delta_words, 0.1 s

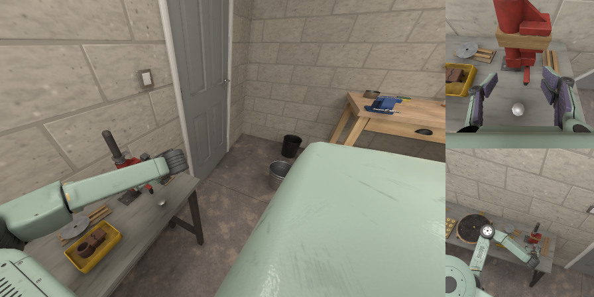R -321 467 432, -70 65 30, 39 -1 92, 83. Base. Camera 608, 0 58 82, 100 0 0

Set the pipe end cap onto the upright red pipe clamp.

R right 7 down 13 near 4 tipnear 3 ccw 2 tipright 9 close 17
